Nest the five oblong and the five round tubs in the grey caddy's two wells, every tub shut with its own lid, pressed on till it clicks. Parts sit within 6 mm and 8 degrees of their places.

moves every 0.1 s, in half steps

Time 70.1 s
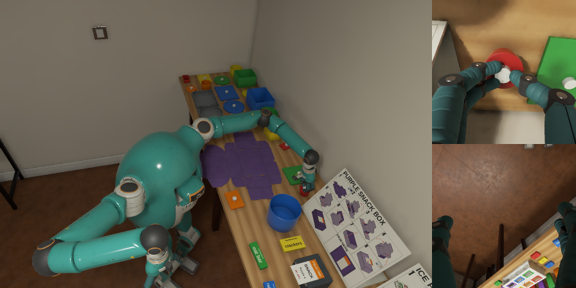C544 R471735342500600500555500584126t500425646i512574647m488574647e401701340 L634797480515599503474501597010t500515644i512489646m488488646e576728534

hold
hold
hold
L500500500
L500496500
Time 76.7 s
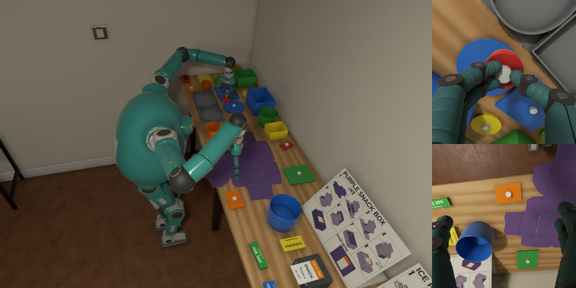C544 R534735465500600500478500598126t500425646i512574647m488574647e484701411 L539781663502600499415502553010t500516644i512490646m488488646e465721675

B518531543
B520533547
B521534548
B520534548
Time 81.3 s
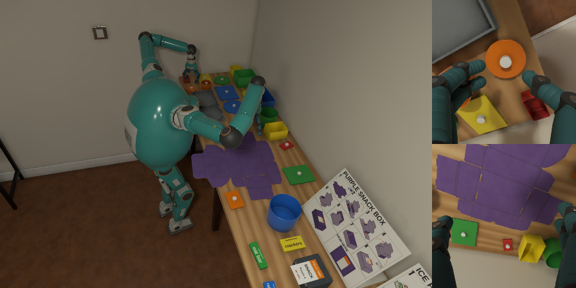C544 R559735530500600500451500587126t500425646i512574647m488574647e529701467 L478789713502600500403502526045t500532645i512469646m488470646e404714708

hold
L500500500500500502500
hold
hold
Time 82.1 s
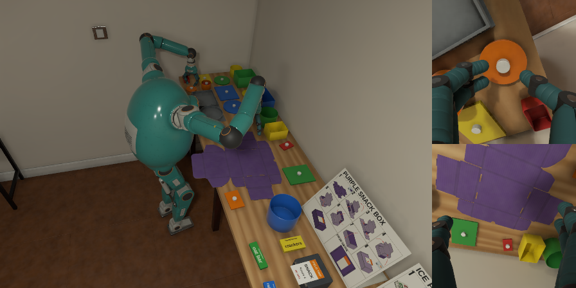C544 R560735530500600500451500587126t500425646i512574647m488574647e529701467 L477798715501600499403501526037t500528645i512474646m488474646e405716709

L500550506t500496500i500504500m500504500e514514506
L500534502t500496500i500505500m500504500
L500518500t500496500i500504500m500504500
L500508500t500496500i500504500m500504500
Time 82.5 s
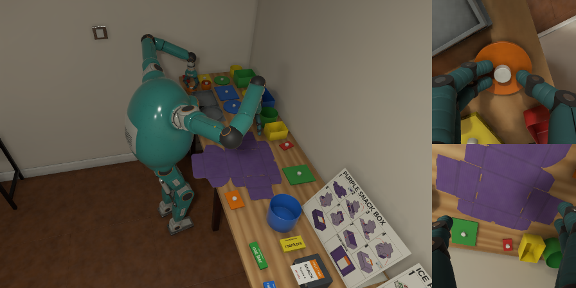C544 R559735530500600500451500587126t500425646i512574647m488574647e529701467 L478804715501600500403501526028t500523645i512479646m488478646e407718710

L500504500t500496500i500504500m500504500
Lt500496500i500504500m500504500
Lt500496500i500504500m500504500
Lt500496500i500504500m500504500
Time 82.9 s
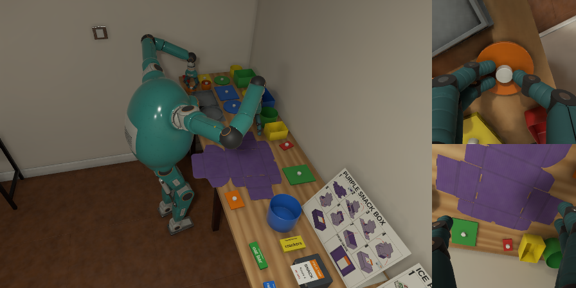C544 R560735530500600500451500587126t500425646i512574647m488574647e529701467 L478804715501600500403502526021t500519645i512482646m488482646e407719710

Lt500501500i500504500m500504500
L498504500i500504500m500504500
Li500504500m500504500
Li500504500m500504500
Li500504500m500504500
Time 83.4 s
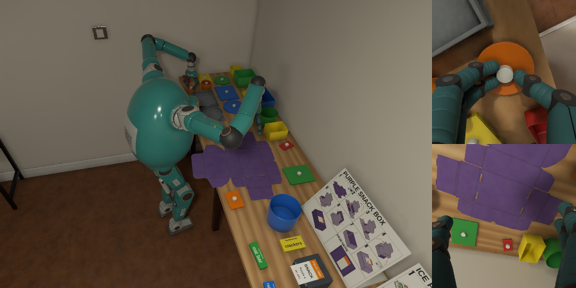C544 R560735530500600500451500587126t500425646i512574647m488574647e529701467 L478804715502600500403502526016t500520645i512487646m488487646e407719710

Lt500501500i500504500m500505500
Li500504500m500499500
Li500504500m500499500
Lt500501500i500505500
hold
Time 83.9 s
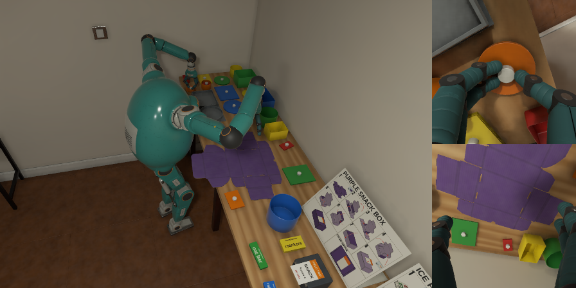C544 R560735530500600500451500587126t500425646i512574647m488574647e529701467 L478804715502600500403502526016t500522645i512490646m488488646e407719710

Lt500495499i500502499m500503499
Lt500484495i500508496m500511496
L498502500t500476490i500515492m500517492
L500494500t500476489i500517491m500517492
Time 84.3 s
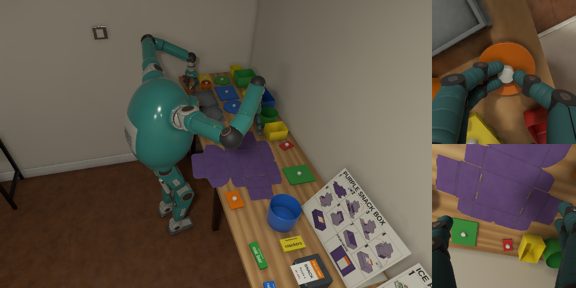C544 R559735530500600500451500587126t500425646i512574647m488574647e529701467 L478804715501600500403501525011t500519645i512492646m488490646e407719710

L502474498t500477489i500518491m500518492
L508454496500496500500
L526442488500488500500
L546438479500480500500
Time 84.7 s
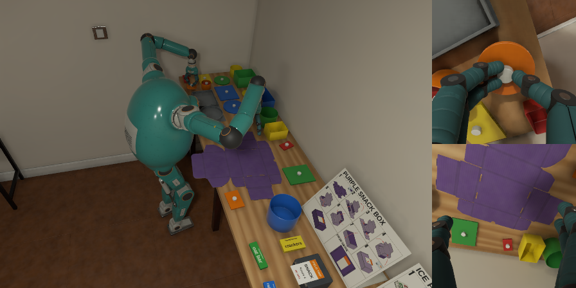C544 R559735530500600500451500587126t500425646i512574647m488574647e529701467 L480795714501600500402501522010t500518644i512492646m488491646e407716709

L562452473500472500500
L570470469500468500500
L574482467500468500500
L574488465500468500500e570516507
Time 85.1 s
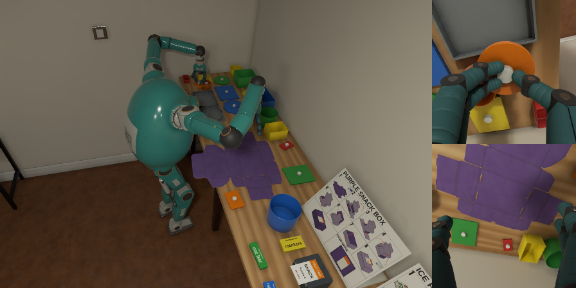C544 R560735530500600500451500587126t500425646i512574647m488574647e529701467 L495787707501600500400501499010t500518644i512492646m488491646e419720712

L572492467500468500500e574508501
L566494469500470500500e566510499
L552496475500476498500
L536498484500484498500
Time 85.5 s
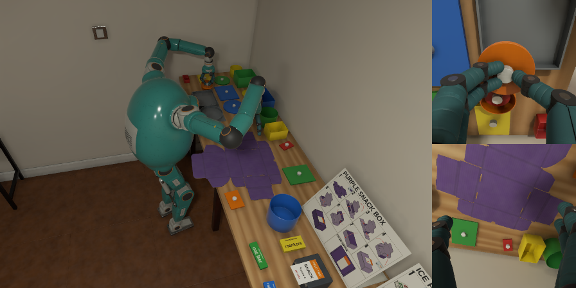C544 R560735530500600500451500587126t500425646i512574647m488574647e529701467 L507786701501600499402500479010t500518644i512492646m488491646e434722712

L518494494500492498500
L504500498
hold
hold
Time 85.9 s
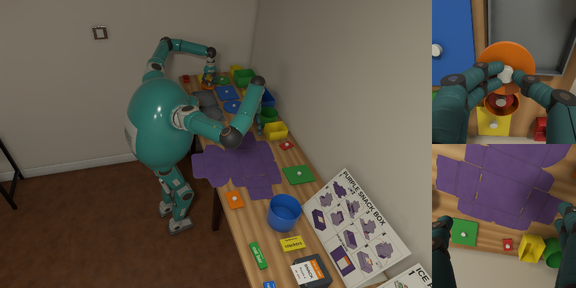C544 R559735530500600500451500587126t500425646i512574647m488574647e529701467 L511785700501600499403501474010t500518644i512492646m488491646e436723712

L492506526508500502500
L487510556514500504500
L481514574516500504500
L481516580516500504500
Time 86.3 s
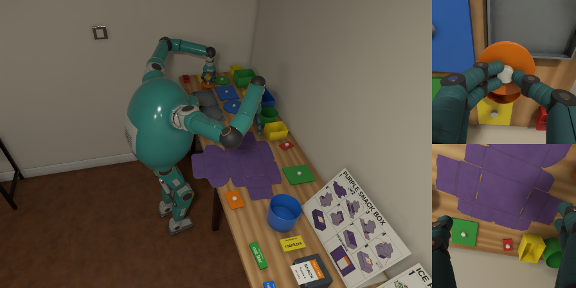C544 R559735530500600500451500587126t500425646i512574647m488574647e529701467 L508788710499600508403501474010t500518644i512492646m488491646e434723712

L485520564510500502500
L491522540
L494518520
L498512506502500500500
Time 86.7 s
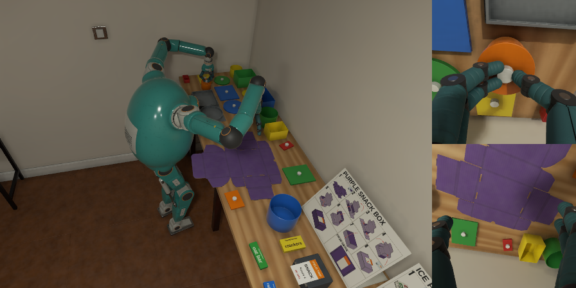C544 R559735530500600500451500587126t500425646i512574647m488574647e529701467 L506791720498599512403502474010t500518644i512492646m488491646e432724712

hold
hold
hold
L500500498t500478490i500517492m500518491
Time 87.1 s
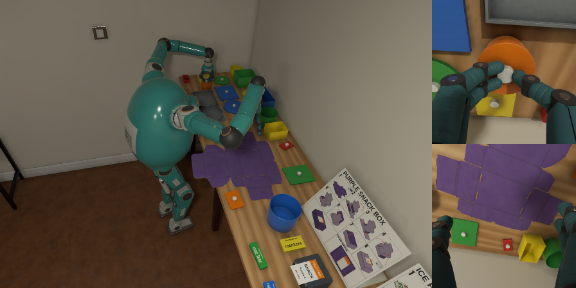C544 R559735530500600500451500587126t500425646i512574647m488574647e529701467 L506792720499599513403502474010t500518644i512492646m488491646e432724712

L500496500
L500496502
L500498506
L498500508
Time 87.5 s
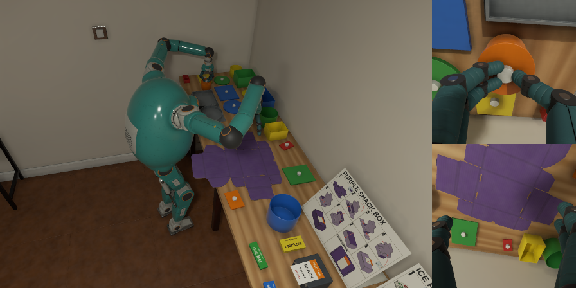C544 R559735530500600500451500587126t500425646i512574647m488574647e529701467 L506792721498599513403502474010t500518644i512492646m488491646e432724712

L498500508
L498502506494500500500
L498502506490500498500
L498504506488500496500
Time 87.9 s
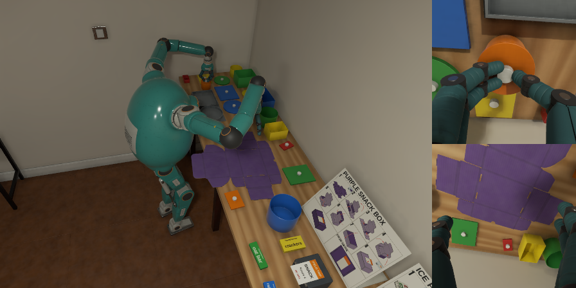C544 R560735530500600500451500587126t500425646i512574647m488574647e529701467 L505792722499600508403501474010t500518644i512492646m488491646e431725712

L498504506488500496500
L500506504490500496500
L500508504492500498500
L500514502
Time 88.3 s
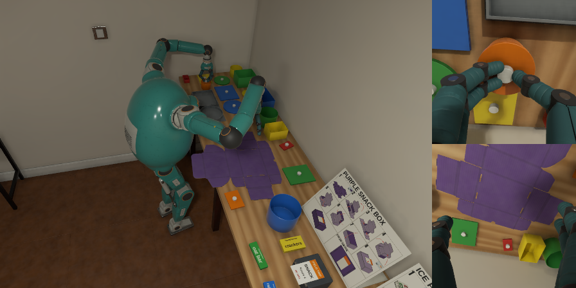C544 R559735530500600500451500587126t500425646i512574647m488574647e529701467 L505793723502600501404502474010t500518644i512492646m488491646e430725712

L500520500
L498520500
L500518502
hold
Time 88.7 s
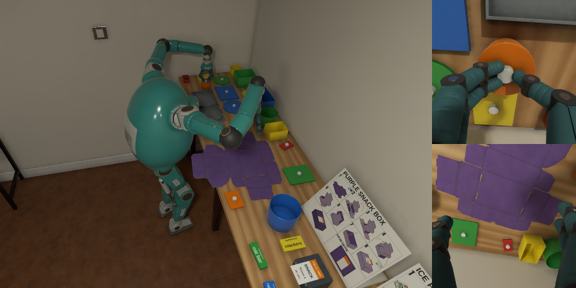C544 R559735530500600500451500587126t500425646i512574647m488574647e529701467 L505793723502600500404502474010t500518644i512492646m488491646e431726712

hold
L500510502
L500498502
L500486502
L498470502
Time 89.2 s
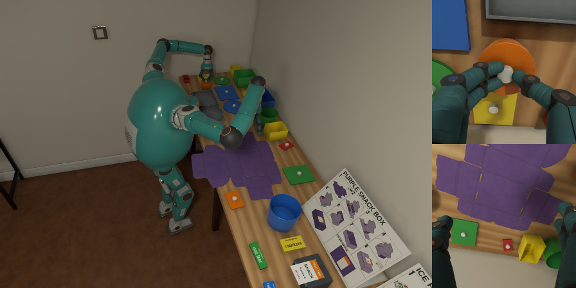C544 R560735531500600500451500587126t500425646i512574647m488574647e529701467 L505792723501600500403501474010t500518644i512492646m488491646e431725712

L488454506500496498500e486472498
L474448516500488500500
L454450535500478500500
L435456551500470500500
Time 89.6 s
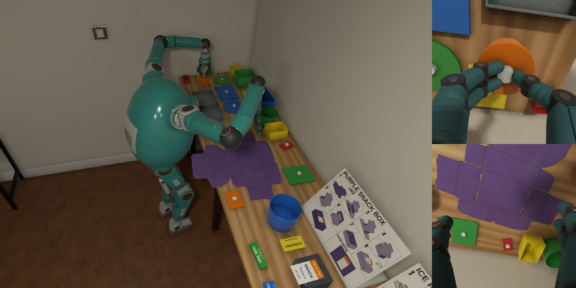C544 R559735530500600500451500587126t500425646i512574647m488574647e529701467 L501783726502600500405502468010t500518644i512492646m488491646e425720712

L425456557500466500500
L423454557500464500500
L425456555500464502500
L431462553500468502500
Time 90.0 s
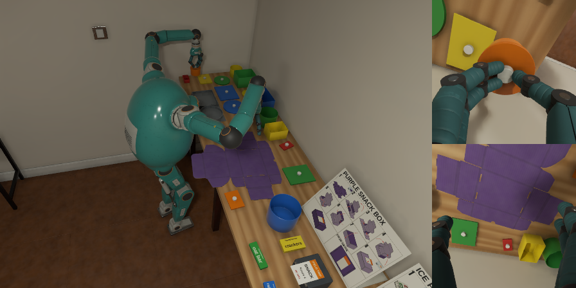C544 R559735530500600500451500587126t500425646i512574647m488574647e529701467 L485773738502600501417502444010t500518644i512492646m488491646e413714710

L447470541500476500500
L462478528500482500500
L480488514
hold
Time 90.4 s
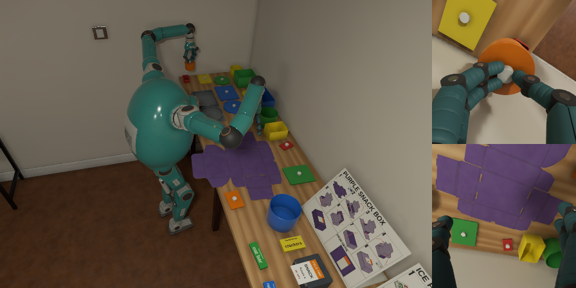C544 R559735530500600500451500587126t500425646i512574647m488574647e529701467 L474767747502600501428502431010t500518644i512492646m488491646e408712708

hold
hold
hold
B500500499
B500502493
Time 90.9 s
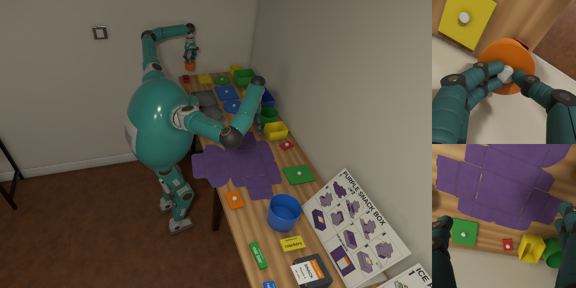C544 R559735530500600500451500587126t500425646i512574647m488574647e529701467 L474767746501600501427502431010t500518644i512492646m488491646e408712709

B501506483
L500500502 B503511470
B504516458
B505519447
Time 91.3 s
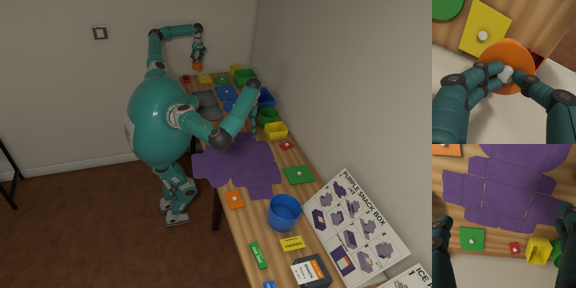C544 R553735524500600500460500592126t500425646i512574647m488574647e518701465 L491767748502600501421502439010t500518644i512492646m488491646e418712716

B505522439
B506524432
B507525428
B508526426
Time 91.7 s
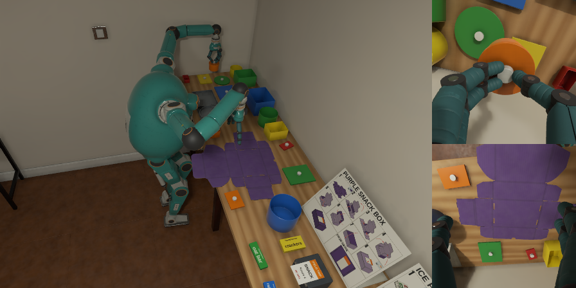C544 R537735514500600500481500598126t500425646i512574647m488574647e492701463 L523767746502600500410502457010t500518644i512492646m488491646e445712729

B507526425
B507526427
B506524432
B506522438
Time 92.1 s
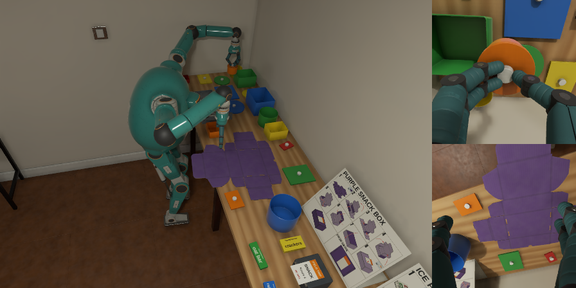C544 R521735508500600500500500600126t500425646i512574647m488574647e463701468 L553767738501600500403501476010t500518644i512492646m488491646e477712737

B505519446
B504515456
B503511468
B502507480
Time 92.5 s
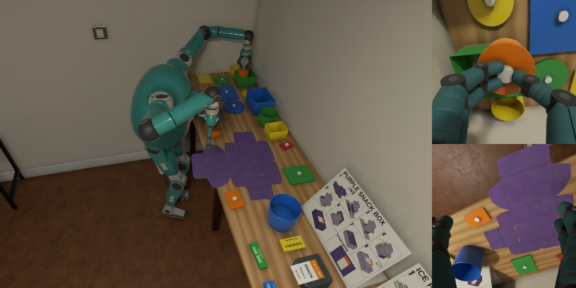C544 R509735506500600500515500599126t500425646i512574647m488574647e446701474 L574767729501600500401501490010t500518644i512492646m488491646e498712739

B500503492
hold
hold
hold
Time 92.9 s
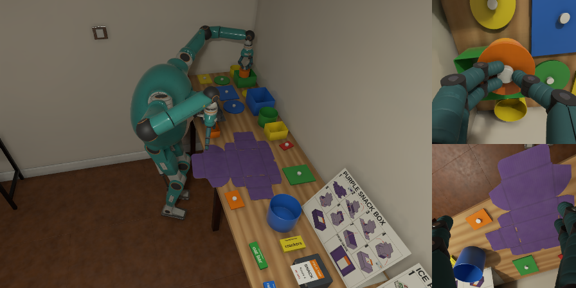C544 R508735505500600500515500599126t500425646i512574647m488574647e445701474 L574767728502600500400502491010t500518644i512492646m488491646e499712739

hold
hold
hold
hold
L496500514500494500500
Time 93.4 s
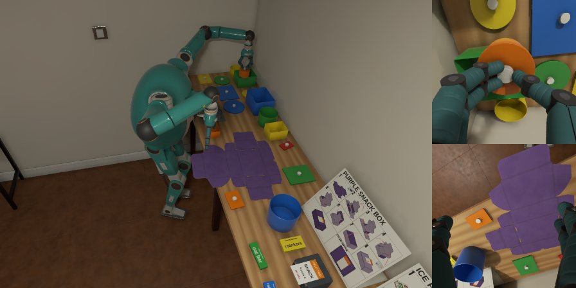C544 R508735505500600500515500599126t500425646i512574647m488574647e445701474 L575767728502600500400502491010t500518644i512492646m488491646e499712739

L492500530500488500500
L491500542500484500500
L489500548500482500500
L491500540500484500500
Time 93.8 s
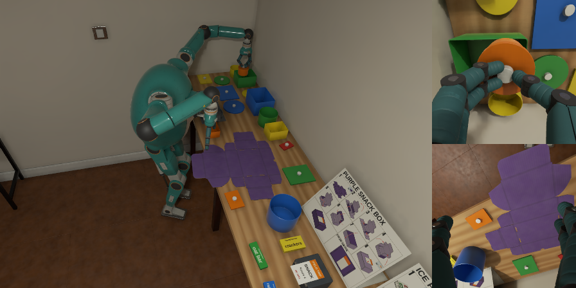C544 R508735505500600500515500599126t500425646i512574647m488574647e445701474 L573767736501600500402501480010t500518644i512492646m488491646e497711740

L492498528500488500500
L496500514
hold
L500500500
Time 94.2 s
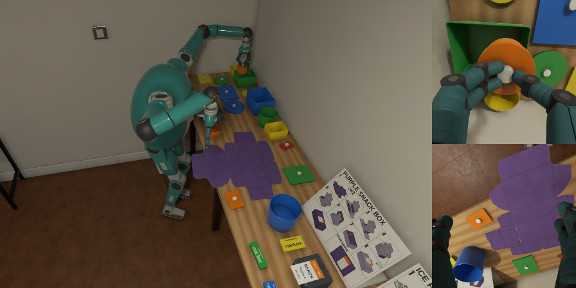C544 R508735505500600500515500599126t500425646i512574647m488574647e445701474 L572767740501600499403501474010t500518644i512492646m488491646e496711740

Li500518491m500517492
L500498504
L494490522
L489482544
L483484570
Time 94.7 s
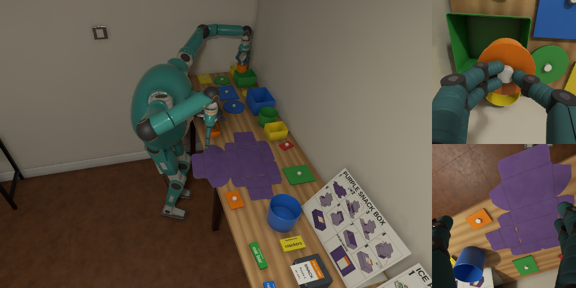C544 R508735505500600500515500599126t500425646i512574647m488574647e445701474 L571765745502600500403501475010t500518644i512492646m488491646e495710741

L477490588
L477498594
L479510588
L483536568
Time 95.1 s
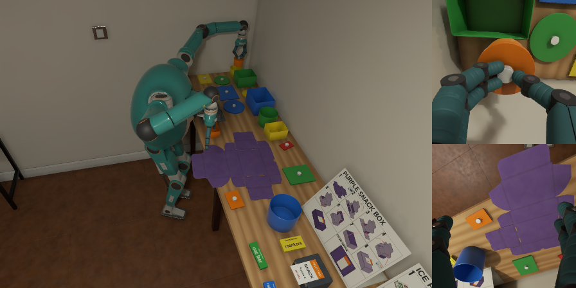C544 R508735505500600500515500599126t500425646i512574647m488574647e445701474 L566765765502600499403501474010t500518644i512492646m488491646e494711741

L489560546
L494576524
L498584508
L500576500
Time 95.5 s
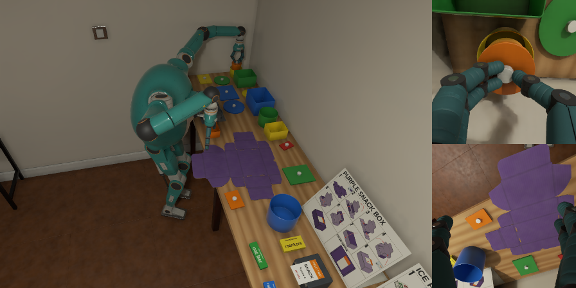C544 R508735505500600500515500599126t500425646i512574647m488574647e445701474 L564781771502600500403501474010t500518644i512492646m488491646e495716742

L500562500
L500544500
L500530498
L500518498500500498500
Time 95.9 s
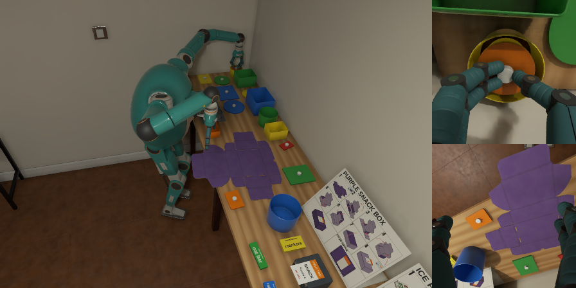C544 R508735505500600500515500599126t500425646i512574647m488574647e445701474 L564792771502600500403502474010t500518644i512492646m488491646e496719742

L500510500
hold
L500504500
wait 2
L500502500t500488496i500509496m500509496
L500500500t500501500i500501500m500501500
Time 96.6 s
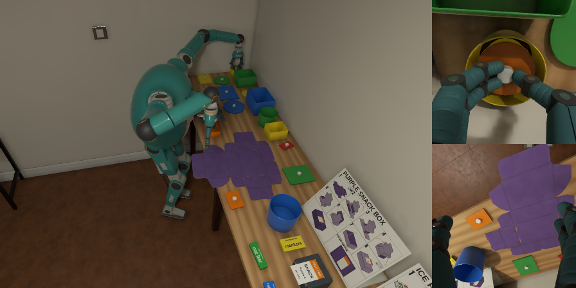C544 R508735505500600500515500599126t500425646i512574647m488574647e445701474 L564793771502600500403502474010t500518644i512492646m488491646e495719742

L500496500t500502500i500499500m500499500
L500488500t500502500i500498500m500498500
L502470498500498500500t500502500i500496500m500496500
L504452490500494500500t500508500i500487500m500487500
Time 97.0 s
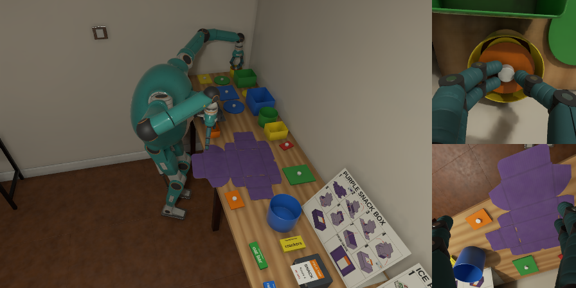C544 R508735505500600500515500599126t500425646i512574647m488574647e445701474 L565789771502600500404502474016t500522645i512489646m488488646e495718742

L512452464500484500500t500514500i500480500m500481500
L519462440500472500500t500510500
L525478426500466500500t500503500e506484496
L527492422500464502500m500496500
